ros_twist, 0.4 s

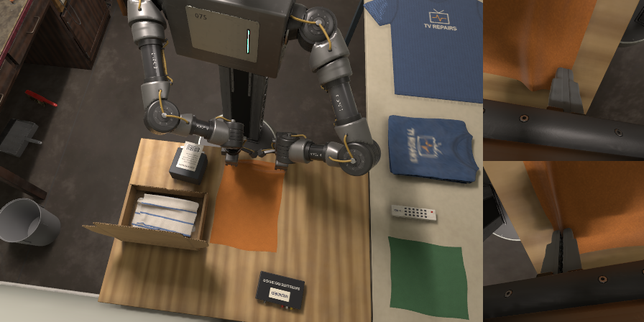R 308 77 14, 0 0 -100, 99 16 0, 2. L 271 264 14, 0 0 -100, -99 -16 0, 0. Base. Camera 816 256 1295, -37 -11 -92, -29 96 1

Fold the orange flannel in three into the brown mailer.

right_twist: {linear: {x: 0.000, y: 0.000, z: 0.000}, angular: {x: 0.00, y: 0.00, z: 0.00}}
right_gripper: {position: 0.000}
left_twist: {linear: {x: 0.001, y: 0.000, z: 0.015}, angular: {x: 0.00, y: 0.00, z: 0.00}}
left_gripper: {position: 0.000}
cmd_vel: {linear: {x: 0.000, y: 0.000}, angular: {z: 0.000}}
